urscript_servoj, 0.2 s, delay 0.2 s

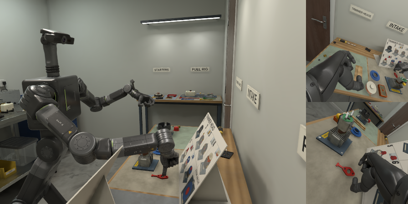R joints 54 29 -42 57 82 -78 -66, 564 -215 910, -1 0 -100, 24 97 0, 27, tips 16 18 106, 16 76 107, 6 43 74, -10 40 66, -21 40 59. L joints 7 56 9 110 87 -57 40, 461 305 1102, 14 -81 -57, -99 -17 0, 28, tips 16 -17 107, 16 -76 107, 6 -44 74, -10 -40 66, -22 -39 60. Torso joints 383. Base. Camera 528 -1096 1420, -2 98 -20, 100 1 -3
servoj([0.9360, 0.5080, -0.7249, 0.9883, 1.4338, -1.3529, -1.1587]) # right
rq_move(183) # right
set_thumb([0.016, 0.018, 0.106]) # right
set_index([0.016, 0.076, 0.107]) # right
set_middle([0.006, 0.043, 0.074]) # right
set_ring([-0.010, 0.040, 0.066]) # right
set_little([-0.021, 0.040, 0.059]) # right
servoj([0.1214, 0.9698, 0.1531, 1.9158, 1.5193, -0.9990, 0.6990]) # left
rq_move(181) # left
set_thumb([0.016, -0.017, 0.107]) # left
set_index([0.016, -0.076, 0.107]) # left
set_middle([0.006, -0.044, 0.074]) # left
set_ring([-0.010, -0.040, 0.066]) # left
set_little([-0.022, -0.039, 0.060]) # left
set_torso([0.383])
set_base([0.000, 0.000, 0.0000])

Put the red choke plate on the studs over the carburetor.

servoj([0.9163, 0.5134, -0.7231, 1.0011, 1.4330, -1.3416, -1.1615]) # right
set_middle([0.006, 0.043, 0.073]) # right
set_little([-0.021, 0.040, 0.060]) # right
servoj([0.1216, 0.9694, 0.1527, 1.9167, 1.5185, -0.9986, 0.7001]) # left
set_little([-0.021, -0.039, 0.060]) # left
set_base([0.000, 0.000, -0.0001])
